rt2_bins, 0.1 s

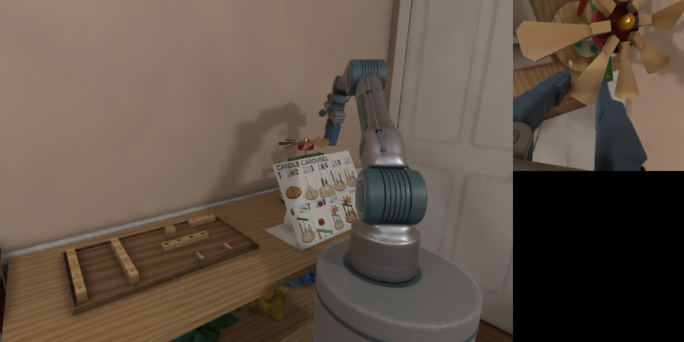R 663 -416 296, 33 -3 -95, 89 -34 32, 44. Base. Camera -369 580 507, 83 -49 -25, -51 -86 0

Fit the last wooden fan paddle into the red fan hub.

0 128 127 127 131 126 128 157 128 128 128
